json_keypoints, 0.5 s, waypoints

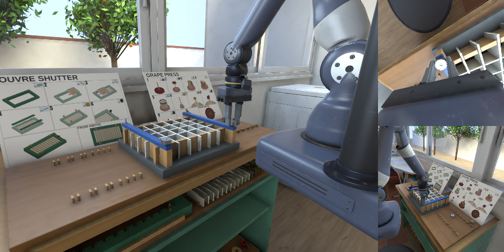R 345 108 120, 0 -1 -100, -4 100 -1, 27. Base. Camera -229 542 317, 87 -40 -29, -42 -91 2
{"arm": {"points": [344.3, 108.5, 239.7, 345.6, 84.2, 119.8, 343.8, 131.5, 119.6]}, "base": [0.0, 0.0, 0.000]}

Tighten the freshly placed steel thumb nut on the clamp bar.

{"arm": {"points": [344.0, 109.4, 239.8, 340.5, 99.2, 119.9, 347.6, 117.9, 119.8]}}
